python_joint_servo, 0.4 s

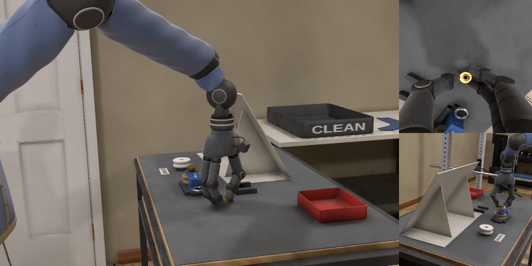R joints 128 18 -126 99 -63 33 -54, 781 -56 42, -1 0 -100, -75 -66 1, 17, tips 0 -23 177, 15 16 178, -15 17 179. Torso joints 460. Camera 721 -1333 464, 0 98 -20, 100 -1 -3
arm.servo_j([2.237, 0.311, -2.194, 1.720, -1.100, 0.568, -0.945])
arm.gripper.move(0.017)
arm.move_thumb(0.000, -0.023, 0.177)
arm.move_index(0.015, 0.016, 0.178)
arm.move_middle(-0.015, 0.017, 0.179)
torso.move(0.460)

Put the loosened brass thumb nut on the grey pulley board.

arm.servo_j([2.233, 0.312, -2.195, 1.720, -1.098, 0.564, -0.946])
arm.gripper.move(0.002)
arm.move_thumb(0.000, -0.017, 0.175)
arm.move_index(0.015, 0.012, 0.177)
arm.move_middle(-0.015, 0.011, 0.177)
